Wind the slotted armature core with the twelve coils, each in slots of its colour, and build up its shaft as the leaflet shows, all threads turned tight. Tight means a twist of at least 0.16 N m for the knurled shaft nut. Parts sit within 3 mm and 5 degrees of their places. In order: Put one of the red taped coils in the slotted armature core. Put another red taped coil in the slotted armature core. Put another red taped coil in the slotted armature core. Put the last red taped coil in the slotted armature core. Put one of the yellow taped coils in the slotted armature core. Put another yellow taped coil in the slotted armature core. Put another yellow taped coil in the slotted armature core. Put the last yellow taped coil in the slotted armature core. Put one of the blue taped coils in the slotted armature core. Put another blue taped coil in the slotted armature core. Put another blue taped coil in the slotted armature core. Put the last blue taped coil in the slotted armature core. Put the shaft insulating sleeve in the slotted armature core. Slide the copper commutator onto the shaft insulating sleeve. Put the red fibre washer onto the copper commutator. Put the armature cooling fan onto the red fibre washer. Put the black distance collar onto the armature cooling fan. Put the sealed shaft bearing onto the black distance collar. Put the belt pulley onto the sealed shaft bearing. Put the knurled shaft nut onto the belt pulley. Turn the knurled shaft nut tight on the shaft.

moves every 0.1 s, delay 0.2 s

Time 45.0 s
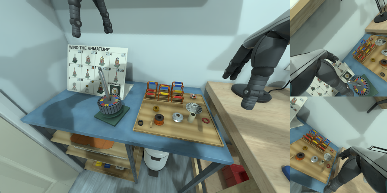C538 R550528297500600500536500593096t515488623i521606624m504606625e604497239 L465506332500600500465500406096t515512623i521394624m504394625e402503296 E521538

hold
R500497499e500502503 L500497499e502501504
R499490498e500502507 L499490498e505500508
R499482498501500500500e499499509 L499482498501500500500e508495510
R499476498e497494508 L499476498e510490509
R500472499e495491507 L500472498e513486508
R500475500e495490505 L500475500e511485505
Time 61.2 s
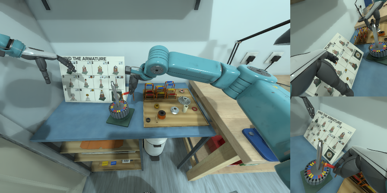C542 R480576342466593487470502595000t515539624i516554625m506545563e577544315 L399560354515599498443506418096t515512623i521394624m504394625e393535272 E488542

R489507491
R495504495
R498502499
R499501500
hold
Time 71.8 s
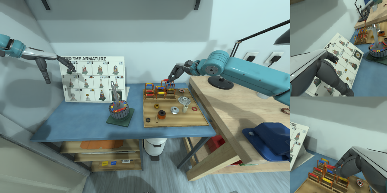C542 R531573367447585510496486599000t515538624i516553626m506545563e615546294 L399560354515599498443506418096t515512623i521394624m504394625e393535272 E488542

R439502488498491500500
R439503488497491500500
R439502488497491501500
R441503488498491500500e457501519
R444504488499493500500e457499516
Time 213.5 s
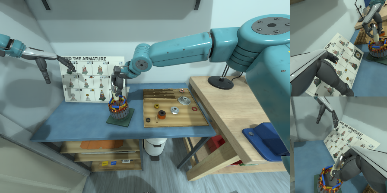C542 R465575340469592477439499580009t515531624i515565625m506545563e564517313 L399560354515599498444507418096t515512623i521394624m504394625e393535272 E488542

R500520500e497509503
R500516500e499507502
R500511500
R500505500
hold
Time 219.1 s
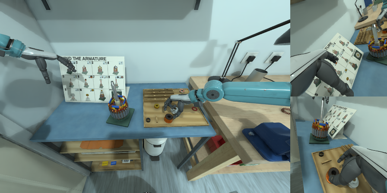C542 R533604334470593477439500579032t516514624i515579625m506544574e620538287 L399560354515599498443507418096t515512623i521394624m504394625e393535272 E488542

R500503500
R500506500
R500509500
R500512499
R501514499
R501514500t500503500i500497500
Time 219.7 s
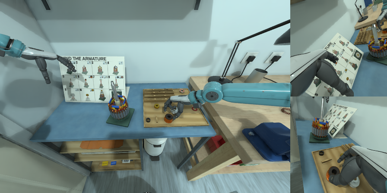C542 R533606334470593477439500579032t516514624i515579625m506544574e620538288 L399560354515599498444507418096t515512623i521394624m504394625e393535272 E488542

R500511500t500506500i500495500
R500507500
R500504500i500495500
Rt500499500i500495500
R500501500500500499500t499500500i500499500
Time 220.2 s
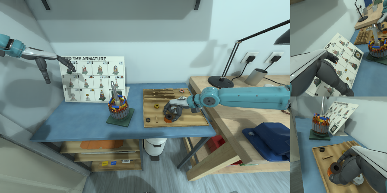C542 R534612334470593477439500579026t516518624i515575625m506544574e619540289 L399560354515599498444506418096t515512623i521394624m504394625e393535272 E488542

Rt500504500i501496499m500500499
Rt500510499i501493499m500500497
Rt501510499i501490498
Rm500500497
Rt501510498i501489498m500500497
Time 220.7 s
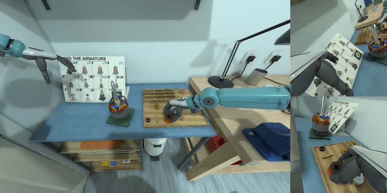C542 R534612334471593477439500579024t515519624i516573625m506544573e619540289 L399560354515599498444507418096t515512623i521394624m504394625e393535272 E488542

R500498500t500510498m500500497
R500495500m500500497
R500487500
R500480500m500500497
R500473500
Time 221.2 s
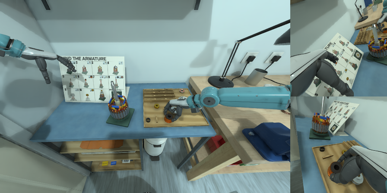C542 R534611333471593477439501579023t515520624i516572625m506544568e619540289 L399560354515599498443506418096t515512623i521394624m504394625e393535272 E488542

R500471500
R500476501m500500497
R500484500
R499492500
hold
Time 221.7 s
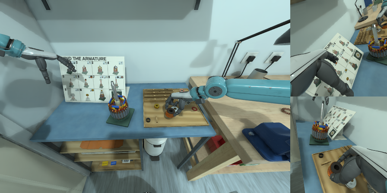C542 R534599334471593477439500579023t515520624i516572625m507544564e621537286 L399560354515599498444507418096t515512623i521394624m504394625e393535272 E488542

R500499500
hold
R500499500
R498496500t502510498m500501499
R495491501
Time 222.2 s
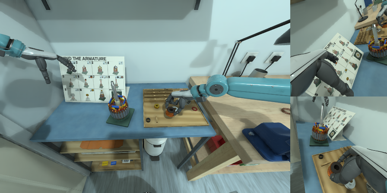C542 R534597334471593477439500579023t515520624i516572625m507544563e621537286 L399560354515599498443506418096t515512623i521394624m504394625e393535272 E488542

R488483502
R480476502
R470470503
R462466504
R456464505
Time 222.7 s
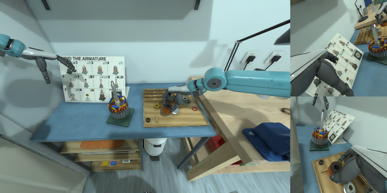C542 R527590334471593477439501579024t516520624i516572625m507545562e619534288 L399560354515599498444506418096t515512623i521394624m504394625e393535272 E488542

R454464505e466476525
R454464505e463473522
R454463505
R455464505
R454463505501500500500
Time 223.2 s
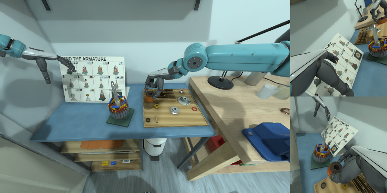C542 R504571337471593477439501579024t516520624i516572625m507545562e603523301 L399560355515599498443506418096t515512623i521394624m504394625e393534272 E488542

R454464504
R454464505e455479508
R455465505500500500500e454480505
R457469504
R464479503
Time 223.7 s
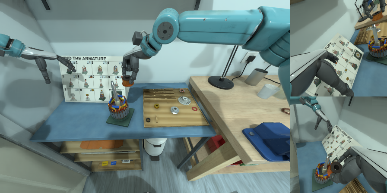C542 R479552339472593477439501579024t516520624i516572625m507545562e580512308 L399560354515599498444506418096t515512623i521394624m504394625e393535272 E488542

R473491503
R483503503
R491511502
R497512501
R499509500
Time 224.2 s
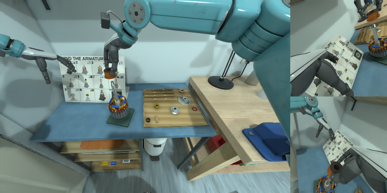C542 R464546341472593477439501579024t516520624i516572625m507545562e563508309 L399560354515599498444506418096t515512623i521394624m504394625e393535272 E488542

R500505500
hold
R500500500
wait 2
R501501500
R502503500
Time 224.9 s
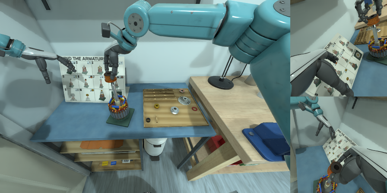C542 R464550341472593477439501579024t516520624i516572625m507545562e562510310 L399560354515599498443507418096t515512623i521394624m504394625e393535272 E488542

R502506500
R501508499501501500500e502498499
R501510499e500499500
R501510500e501502501
R501510500e502503501
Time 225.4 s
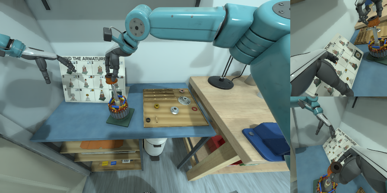C542 R464552340471593478439500580024t516520624i516572625m507545562e563510310 L399560354515599498444506418096t515512623i521394624m504394625e393535272 E488542

R500509500
R500508500
R500509500
R500511500
R500514500
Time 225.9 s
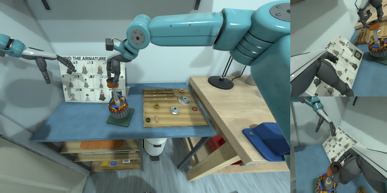C542 R464557340471593478440500580024t516520624i516572625m507545562e564512311 L399560354515599498443506418096t515512623i521394624m504394625e393535272 E488542

R500517500
R500520500
R500522500
R500522500e500506502
R501522499e498506503
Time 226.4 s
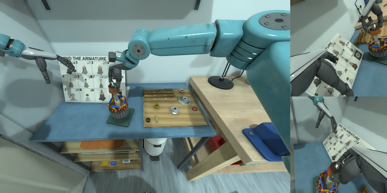C542 R464566341471593478440500580024t516520624i516572625m507545562e564515312 L399560354515599498444507418096t515512623i521394624m504394625e393535272 E488542

R500520499e498506502
R500519500e498506502
R500516500
R501510500
R500505500
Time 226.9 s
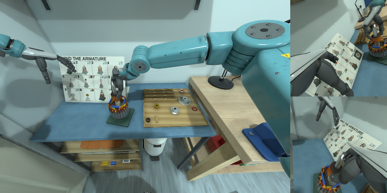C542 R464577340471593478440500580024t516520624i516572625m507545562e563519313 L399560354515599498444506418096t515512623i521394624m504394625e393535272 E488542

hold
hold
hold
Rt500509499i501492499
Rt499500501i499502501m500500502
R500500500t499487502i499515502m500499505
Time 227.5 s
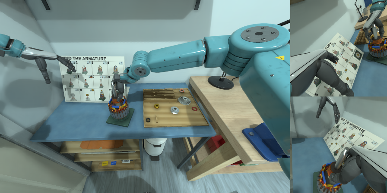C542 R464580340471593478440500580024t516520624i516573625m507545562e562520314 L399560354515599498444507418096t515512623i521394624m504394625e393535272 E488542

Rt500476501i500529499m500499506
Rt500474499m500498508
Rt501481498m500499507
Rt500488497i500508498m500500506
hold
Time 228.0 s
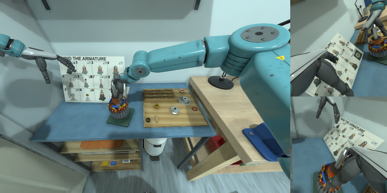C542 R464580341471593478440500580060t515496625i515600625m507543570e562520314 L399560354515599498444507418096t515512623i521394624m504394625e393535272 E488542

hold
hold
R502498500t500510502i500495502
R505496500t500516502i500489502
R511494500t500516499i500489502
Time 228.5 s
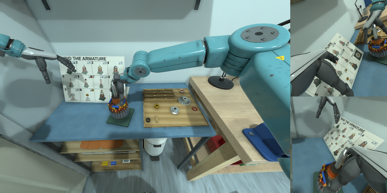C542 R464580341471593478440500580072t515488623i515606624m506543574e562520314 L399560354515599498444507418096t515512623i521394624m504394625e393535272 E488542

R518493500t500511495i500488499
R528493501500502500500t500509488i500490493
R537497503500505500500t500511484i500490488
R545503504500508500500t501510487i501489484e539496490
R550509504500511499500t500508492i501490488e540498488
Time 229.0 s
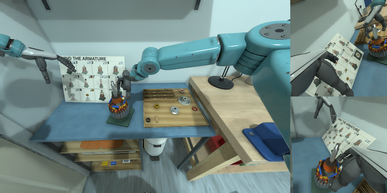C542 R474577341471593479442500581041t516509617i515586622m506543574e570519313 L399560354515599498443507418096t515512623i521394624m504394625e393535272 E488542

R554514505499513499500t500503497i501495493e541502486
R556518506499515499500t500503499i500497498
R556519506500516500500t500500499
R556519505500516500500t500502499i500497499m500500499
R557520505500517499500t500501500i500498500m499500500e538515478
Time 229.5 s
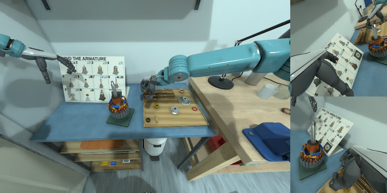C542 R502584344467593486462500592026t516519606i516575607m506543574e592520306 L399560354515599498443507418096t515512623i521394624m504394625e393535272 E488542

R557520506500517499500e535514476
R556519506500516499500t500503500i500497500m500500498e533516474
R556519506500516499500t500499500i500499500m501500500e531522473
R556519506500516499500t501500500i500501500e529524471
R556519506500516499500m500500501e525520471
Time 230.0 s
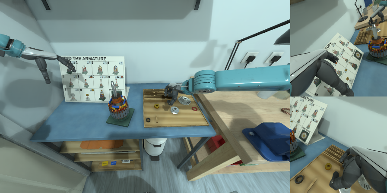C542 R532594348465593497491500600022t516521606i517572607m506544573e613529294 L399560354515599498443507418096t515512623i521394624m504394625e393535272 E488542

R556519506500517499500
R556520505500517499500
R554520505500516499500
R551520505500515500500t499500500
R542519505500512500500
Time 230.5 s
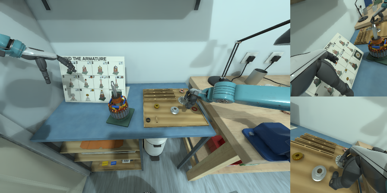C542 R562604352466594508521500598023t517520606i517573607m506543574e626539279 L399560355515599498444507418096t515512623i521394624m504394625e393535272 E488542

R532517504500509499500
R519513502500506499500
R508509500
R503505500
hold
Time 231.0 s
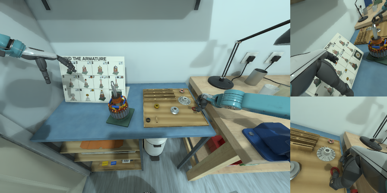C542 R579613354468594513538500593023t516521606i517573607m506543574e629543272 L399560354515599498444507418096t515512623i521394624m504394625e393535272 E488542

hold
hold
R500503500
R499507501
R499512501
R499515500500501500500
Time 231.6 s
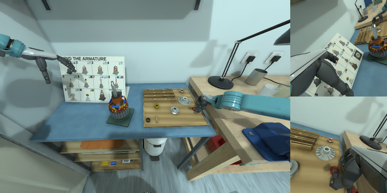C542 R579614354468594513538500592023t516521606i517573607m506543574e629543272 L399560355515599498444507418096t515512623i521394624m504394625e393535272 E488542

R499514500
R499510500
R499505500
hold
hold
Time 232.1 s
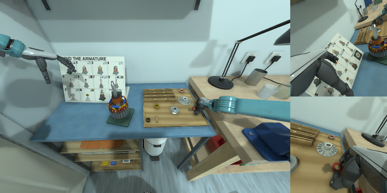C542 R579620354469594514539500592023t516521606i517574607m506543574e628544275 L399560355515599498444507418096t515512623i521394624m504394625e393535272 E488542

Rt501502501i500497501
R500502500t501504501i500495501
hold
Rt501504500i501495500
Rt500503500i501495500
Ri501495500
Rt499500500i500498499
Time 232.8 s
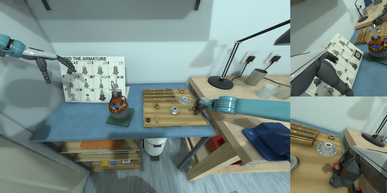C542 R579620354469594514539500592018t517524606i517569608m506543574e628544275 L399560355515599498444507418096t515512623i521394624m504394625e393535272 E488542

Rt499502499i500497498m500500497
hold
R500501500t500504499i501495499m500500497
R500499500m500500497
R500493500
R500486500t499502499i500495499m500500497
